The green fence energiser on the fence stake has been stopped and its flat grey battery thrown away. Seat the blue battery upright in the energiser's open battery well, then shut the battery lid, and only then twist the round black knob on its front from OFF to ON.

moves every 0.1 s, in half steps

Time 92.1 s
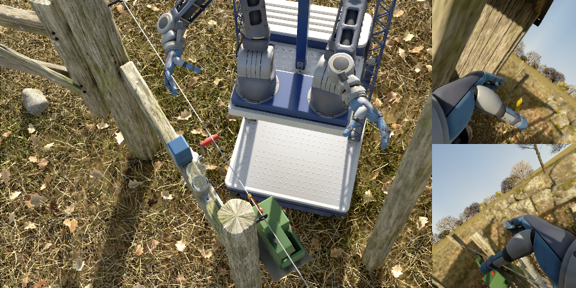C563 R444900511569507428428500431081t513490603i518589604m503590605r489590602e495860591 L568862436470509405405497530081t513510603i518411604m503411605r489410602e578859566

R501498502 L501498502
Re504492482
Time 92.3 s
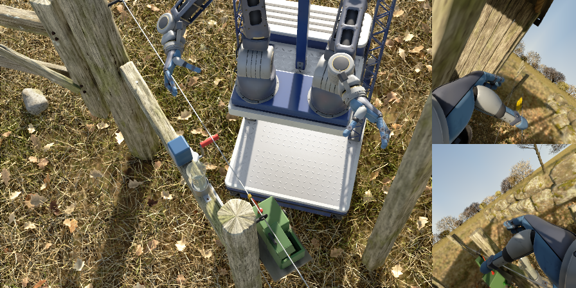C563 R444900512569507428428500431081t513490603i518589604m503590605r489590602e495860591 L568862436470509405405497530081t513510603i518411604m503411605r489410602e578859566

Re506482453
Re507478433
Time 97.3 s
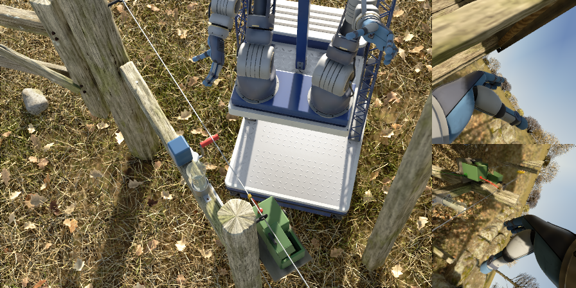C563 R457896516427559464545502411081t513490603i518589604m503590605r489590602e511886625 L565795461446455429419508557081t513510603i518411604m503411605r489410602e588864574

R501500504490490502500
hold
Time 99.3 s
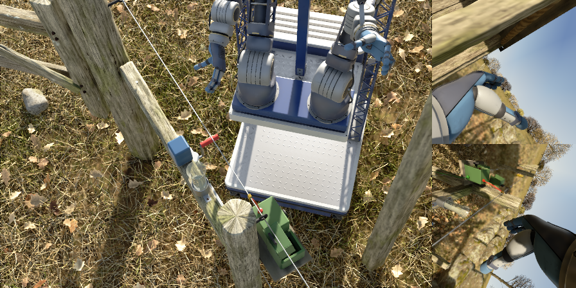C563 R458909517428557461548500412081t513490603i518589604m503590605r489590602e510901627 L565808461446455429418508557081t513510603i518411604m503411605r489410602e588876574

R500546500e501544502 L498548501e501544502
R501540502e500542500 L501542502e500542500
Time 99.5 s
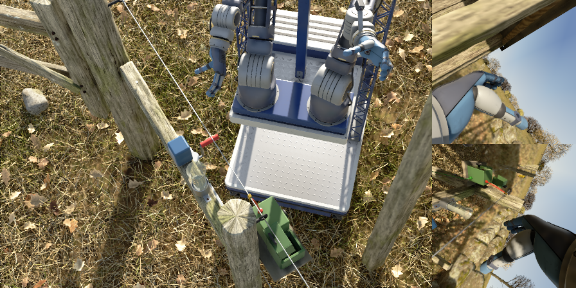C563 R457914517428557461548500412081t513490603i518589604m503590605r489590602e510906628 L565813461446455429418508557081t513510603i518411604m503411605r489410602e588881574

R501538502e500542500 L501540502e500542500
R501540502e500542500 L501540502e500542500
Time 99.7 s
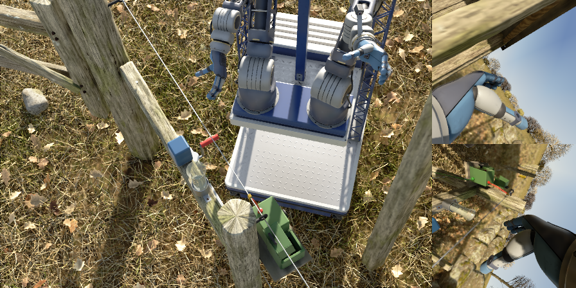C563 R458918517428557461548500412081t513490603i518589604m503590605r489590602e511910628 L565818461446455429418508557081t513510603i518411604m503411605r489410602e588885574

R500542500e500542500 L500542500e500542500
R500542500e500542500 L501542502e500542500
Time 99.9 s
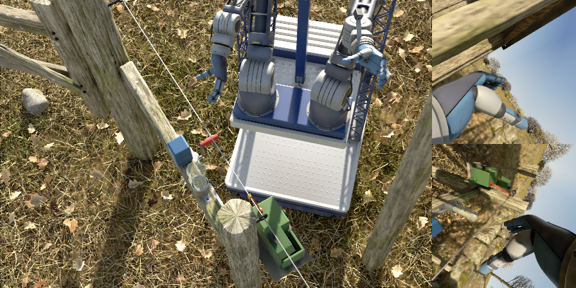C563 R458923517428557461548500412081t513490603i518589604m503590605r489590602e511915628 L565822461446455429418508557081t513510603i518411604m503411605r489410602e588890574

R500540500e500542500 L501540502e500542500
R501540502e500542500 L501540502e500542500
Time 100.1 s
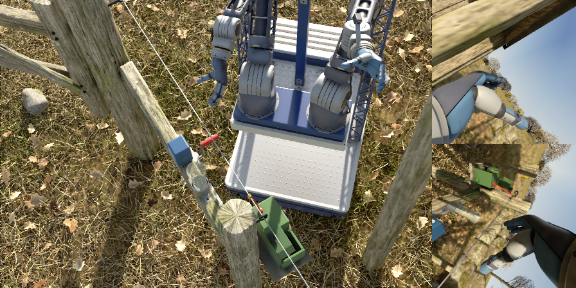C563 R458927517428557461548500412081t513490603i518589604m503590605r489590602e510919627 L565827461446455429418508557081t513510603i518411604m503411605r489410602e589894574

R501540502e500542500 L500540500e500542500
R501540502e500542500 L500540500e499542498
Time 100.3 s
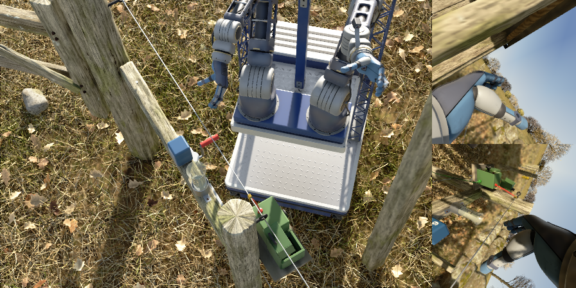C563 R458932517428557461548500412081t513490603i518589604m503590605r489590602e511924628 L565831461446455429418508557081t513510603i518411604m503411605r489410602e589899574

R500542500e500542500 L501542502e500542500
R500540500e500542500 L501542502e500542500
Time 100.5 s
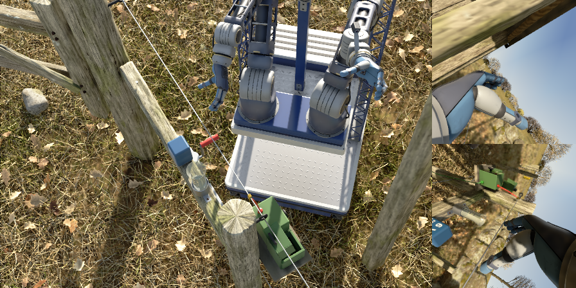C563 R458937517428557461548500412081t513490603i518589604m503590605r489590602e510928628 L565836461446455429418508557081t513510603i518411604m503411605r489410602e589904574

R499542503e500542500 L501542502e500542500
R501542502e500542500 L501540502e500542500
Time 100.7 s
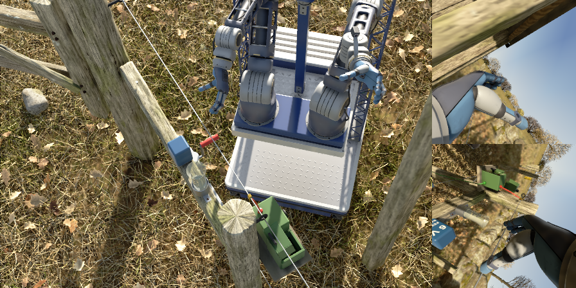C563 R457941517428557461548500412081t513490603i518589604m503590605r489590602e510933628 L565841461446455429418508557081t513510603i518411604m503411605r489410602e589908574

R501540502e500542500 L501540502e500542500
R500540500e500542500 L501542502e500542500
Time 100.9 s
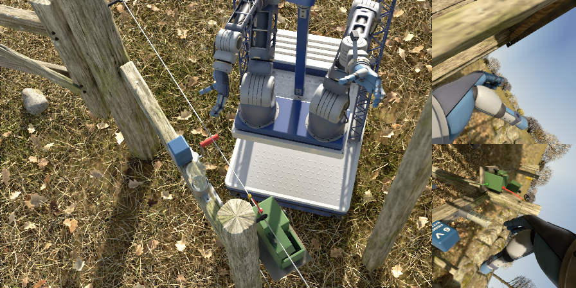C563 R458946517428557461548500412081t513490603i518589604m503590605r489590602e511937628 L565845461446455429418508557081t513510603i518411604m503411605r489410602e589913574

R500540500e500542500 L500540500e500542500
R501542502e500542500 L500540500e500542500
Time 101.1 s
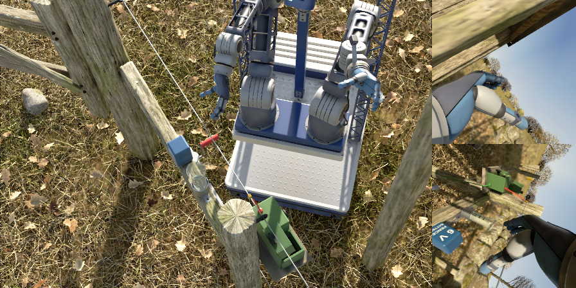C563 R457950517428557461548500412081t513490603i518589604m503590605r489590602e510942627 L565850461446455429418508557081t513510603i518411604m503411605r489410602e589917574

R501540502e500542500 L499540503e500540500
R500540500e500542500 L501540502e501542502
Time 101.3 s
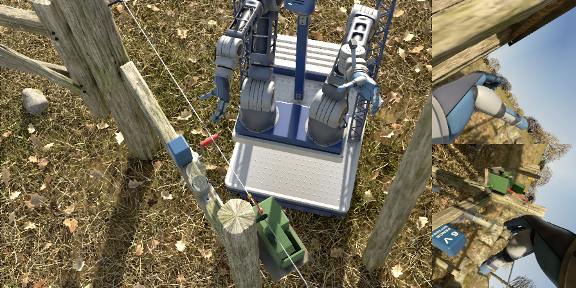C563 R458955517428557461548500412081t513490603i518589604m503590605r489590602e511947628 L565854461446455429418508557081t513510603i518411604m503411605r489410602e589922574

R500540500e500542500 L501542502e500542500
R501542502e500542500 L500542500e500542500
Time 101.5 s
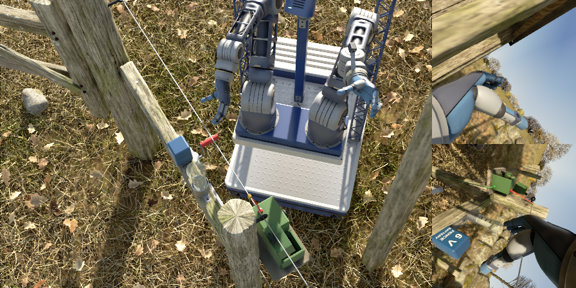C563 R458959517428557461548500412081t513490603i518589604m503590605r489590602e510951627 L565859461446455429418508557081t513510603i518411604m503411605r489410602e589926574

R501540502e500542500 L501540502e500540500
R500538500e500540500 L501538502e499540498
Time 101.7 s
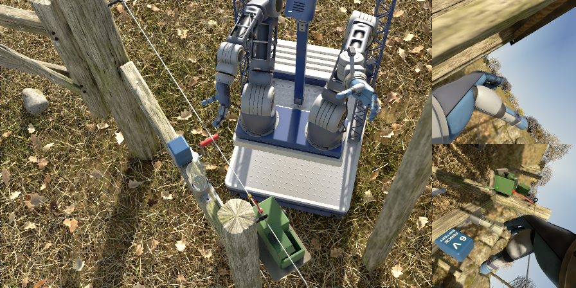C563 R458964517428557461548500412081t513490603i518589604m503590605r489590602e511955628 L565863461446455429418508557081t513510603i518411604m503411605r489410602e589931574

R500538500e500542500 L501538502e499542498
R501542502e500544500 L500542500e499542498
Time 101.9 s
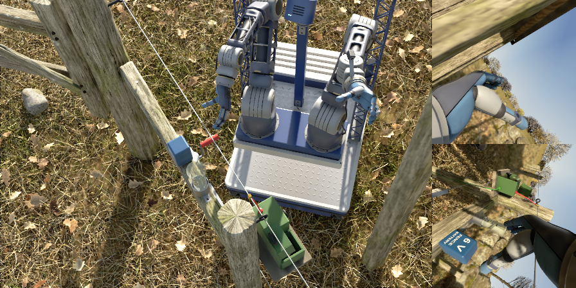C563 R458968517428557461548500412081t513490603i518589604m503590605r489590602e510960627 L565867461446455429418508557081t513510603i518411604m503411605r489410602e589935574

R501542502e500544500 L500542500e500542500
R498542501e500542500 L501542502e500542500
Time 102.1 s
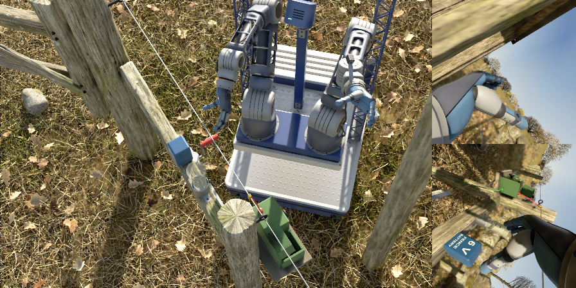C563 R458972517428557461548500412081t513490603i518589604m503590605r489590602e510965628 L565871461446455429418508557081t513510603i518411604m503411605r489410602e589940574

R498540501e500542500 L501540502e500542500
R501538502e500542500 L501536502e497542499
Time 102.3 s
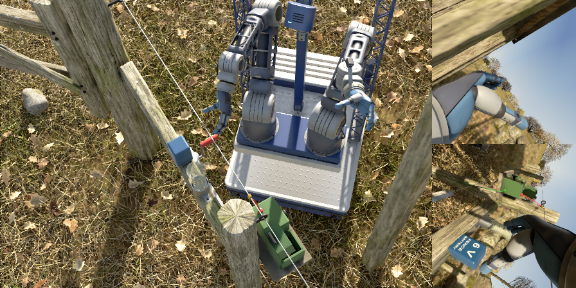C563 R457977517428557461548500412081t513490603i518589604m503590605r489590602e510969627 L565877461446455429418508557081t513510603i518411604m503411605r489410602e589944574

R501532502e499540498 L500530500e496540495
R500524500e499532498 L499524503e499532496
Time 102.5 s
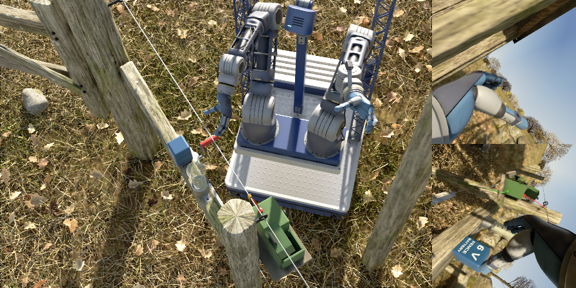C563 R457981517428557461548500412081t513490603i518589604m503590605r489590602e510974627 L565880461446455429418508557081t513510603i518411604m503411605r489410602e588949574

R500516500e499520498 L499516503e499520498
R501508502 L501508502e500510500
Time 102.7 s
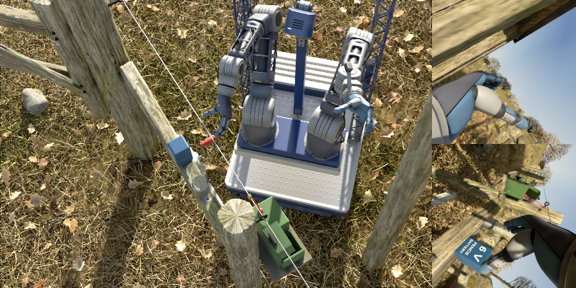C563 R457983517428557461548500412081t513490603i518589604m503590605r489590602e510976627 L565882461446455429418508557081t513510603i518411604m503411605r489410602e588951574

R501504502
hold
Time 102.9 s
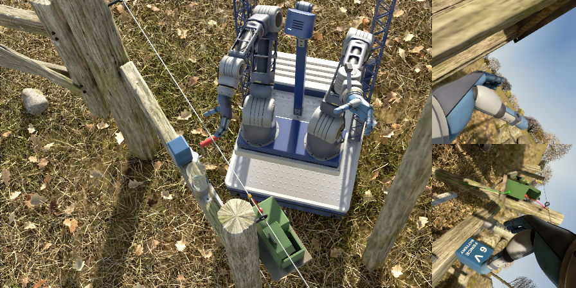C563 R457983517428557461548500412081t513490603i518589604m503590605r489590602e510976627 L565882461446455429418508557081t513510603i518411604m503411605r489410602e588952573

hold
hold
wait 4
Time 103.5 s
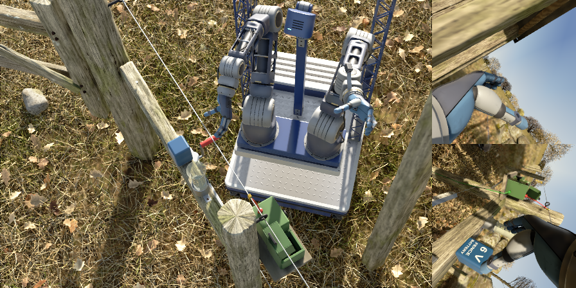C563 R457983517428557461548500412081t513490603i518589604m503590605r489590602e510976627 L565882461446455429418508557081t513510603i518411604m503411605r489410602e588952574

Re511496496
Re533490485
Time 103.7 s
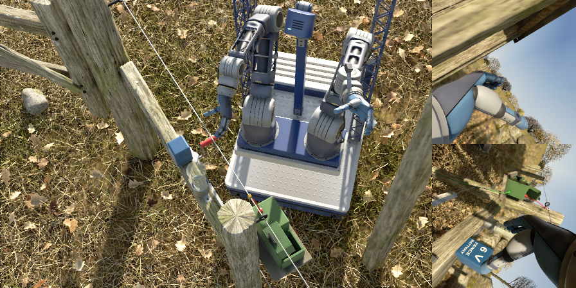C563 R457983517428557461548500412081t513490603i518589604m503590605r489590602e511976627 L565882461446455429418508557081t513510603i518411604m503411605r489410602e588951574

Re549486477
Re554484473
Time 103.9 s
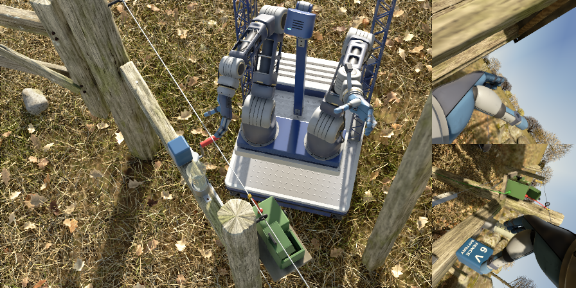C563 R457983517428557461548500412081t513490603i518589604m503590605r489590602e516975625 L565882461446455429418508557081t513510603i518411604m503411605r489410602e588951574

Re554484469
Re554484467
